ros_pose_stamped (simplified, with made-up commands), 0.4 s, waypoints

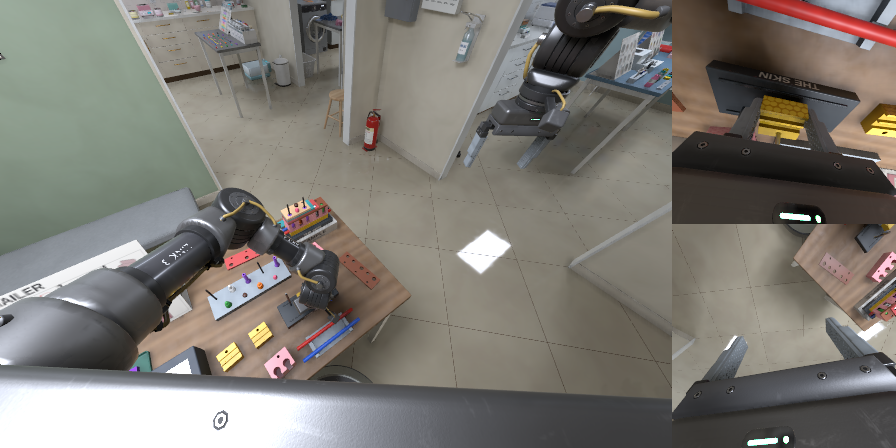R 561 -337 1315, 0 0 -100, 0 100 0, 110. L 394 102 852, 23 18 -96, -60 80 0, 59. Base. Camera 126 3 1619, 62 3 -78, 4 -100 0
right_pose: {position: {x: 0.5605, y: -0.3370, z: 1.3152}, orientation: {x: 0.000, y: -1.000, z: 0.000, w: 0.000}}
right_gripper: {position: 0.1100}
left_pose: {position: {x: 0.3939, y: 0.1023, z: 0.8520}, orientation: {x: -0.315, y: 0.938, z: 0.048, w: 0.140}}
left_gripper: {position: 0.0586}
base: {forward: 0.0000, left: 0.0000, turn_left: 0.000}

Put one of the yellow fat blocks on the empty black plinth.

right_pose: {position: {x: 0.5604, y: -0.3369, z: 1.3154}, orientation: {x: 0.000, y: -1.000, z: 0.000, w: 0.000}}
left_pose: {position: {x: 0.3935, y: 0.1026, z: 0.8403}, orientation: {x: -0.315, y: 0.938, z: 0.047, w: 0.141}}
left_gripper: {position: 0.0480}
